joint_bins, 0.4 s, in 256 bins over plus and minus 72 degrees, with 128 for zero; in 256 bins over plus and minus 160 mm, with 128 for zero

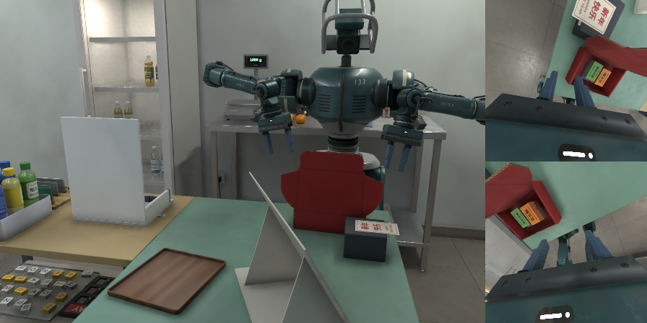R joints 115 55 -112 120 109 -71 74, 385 -172 223, 0 23 -97, -25 -94 -23, 70. L joints 78 58 -72 123 80 -86 77, 425 196 206, 23 -15 -96, 21 -96 20, 33. Torso joints 412. Base. Camera 1738 147 559, -91 -31 -26, -32 95 -1

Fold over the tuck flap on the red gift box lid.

109 134 128 113 153 153 125 149 123 130 132 113 137 146 65 83 127 128 128 128
